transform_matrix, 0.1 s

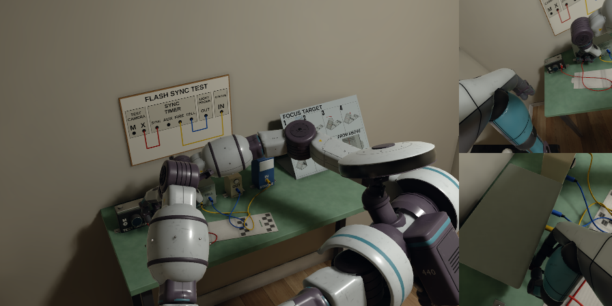R 925 128 36, 42 38 -82, -29 -80 -52, 0, tips 25 43 133, 27 68 136, 9 56 78. L 591 425 325, 0 0 -100, -100 0 0, 119, tips 22 14 152, 30 -130 154, 6 -130 154. Base. Camera -294 1024 1162, 62 -61 -50, -72 -69 -6
right matrix: 0.861 -0.286 0.420 0.925 -0.454 -0.804 0.384 0.128 0.228 -0.522 -0.822 0.036; gripper: 0.000; thumb: 0.025 0.043 0.133; index: 0.027 0.068 0.136; middle: 0.009 0.056 0.078
left matrix: 0.001 -1.000 0.000 0.591 -1.000 -0.001 -0.001 0.425 0.001 0.000 -1.000 0.325; gripper: 0.119; thumb: 0.022 0.014 0.152; index: 0.030 -0.130 0.154; middle: 0.006 -0.130 0.154
base: 0.000 0.000 0.000

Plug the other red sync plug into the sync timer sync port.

right matrix: 0.861 -0.287 0.419 0.926 -0.455 -0.803 0.385 0.127 0.226 -0.522 -0.822 0.036; thumb: 0.025 0.042 0.133; index: 0.027 0.069 0.136
left matrix: 0.000 -1.000 0.000 0.592 -1.000 0.000 0.000 0.424 0.000 0.000 -1.000 0.325
